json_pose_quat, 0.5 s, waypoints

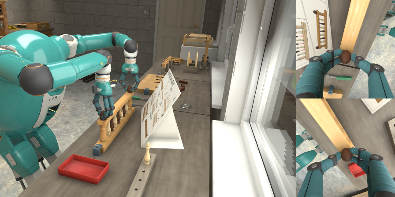R 431 -129 156, 0 0 -100, 87 -50 0, 18, tips 0 -17 144, 12 18 146, -12 18 146. L 436 249 154, 1 0 -100, -98 -19 -1, 18, tips 0 19 144, 12 -16 145, -12 -17 145. Base. Camera 806 -1041 594, -19 92 -35, 97 22 6
{"right": {"position": [0.431, -0.129, 0.156], "rotation": [0.001, -0.866, -0.499, 0.001], "gripper": 0.018, "thumb": [0.000, -0.017, 0.144], "index": [0.012, 0.018, 0.146], "middle": [-0.012, 0.018, 0.146]}, "left": {"position": [0.436, 0.249, 0.154], "rotation": [0.003, -0.772, 0.635, -0.002], "gripper": 0.018, "thumb": [0.000, 0.019, 0.144], "index": [0.012, -0.016, 0.145], "middle": [-0.012, -0.017, 0.145]}, "base": [0.000, 0.000, 0.000]}

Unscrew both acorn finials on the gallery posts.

{"right": {"position": [0.432, -0.134, 0.159], "rotation": [0.001, -0.439, -0.899, 0.000], "gripper": 0.003, "thumb": [0.000, 0.015, 0.124], "index": [0.012, -0.011, 0.132], "middle": [-0.012, -0.012, 0.132]}, "left": {"position": [0.437, 0.249, 0.155], "rotation": [0.003, -0.996, 0.091, 0.000], "gripper": 0.003, "thumb": [0.000, -0.018, 0.122], "index": [0.012, 0.009, 0.134], "middle": [-0.012, 0.010, 0.132]}}
